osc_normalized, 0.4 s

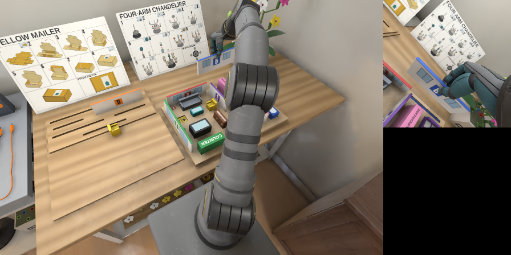R 546 -281 200, 1 -5 -100, 100 1 1, 4, tips 13 29 105, 18 46 106, 3 46 106. Base. Camera 5 123 613, 53 -28 -80, -48 -88 0

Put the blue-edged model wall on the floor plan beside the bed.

[-0.012, -0.318, -0.165, 0.000, 0.000, 0.000, 1.00, 0.000, 0.000, 0.000, 0.000, 0.000, 0.000, 0.000, 0.000, 0.000, 0.000, 0.000, 0.000]
